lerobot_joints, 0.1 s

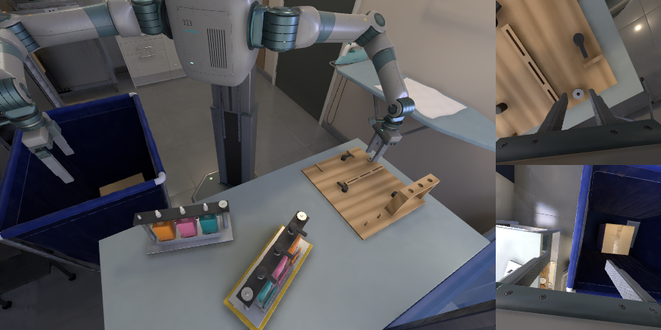R joints 85 57 -93 108 -95 84 -84, 565 -340 230, 0 0 -100, -70 -71 0, 128. L joints 96 139 -130 99 79 -56 -102, -27 724 48, 0 0 -100, -92 -39 0, 49. Torso joints 859. Base. Camera 865 381 789, -64 -20 -74, -30 95 1
{"right_j1.pos": 84.5, "right_j2.pos": 56.9, "right_j3.pos": -93.0, "right_j4.pos": 107.9, "right_j5.pos": -95.2, "right_j6.pos": 83.9, "right_j7.pos": -83.9, "right_grip.pos": 100, "left_j1.pos": 96.1, "left_j2.pos": 139.2, "left_j3.pos": -129.6, "left_j4.pos": 98.6, "left_j5.pos": 78.7, "left_j6.pos": -55.8, "left_j7.pos": -102.5, "left_grip.pos": 38, "t1.pos": 859.5, "forward.pos": 0.0, "left.pos": 0.0, "turn_left.pos": 0.0}

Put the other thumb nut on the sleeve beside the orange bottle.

{"right_j1.pos": 84.5, "right_j2.pos": 56.9, "right_j3.pos": -92.9, "right_j4.pos": 107.9, "right_j5.pos": -95.2, "right_j6.pos": 83.9, "right_j7.pos": -83.9, "right_grip.pos": 100, "left_j1.pos": 96.0, "left_j2.pos": 139.2, "left_j3.pos": -129.7, "left_j4.pos": 98.5, "left_j5.pos": 78.5, "left_j6.pos": -55.7, "left_j7.pos": -102.5, "left_grip.pos": 38, "t1.pos": 859.5, "forward.pos": 0.1, "left.pos": 0.0, "turn_left.pos": 0.0}
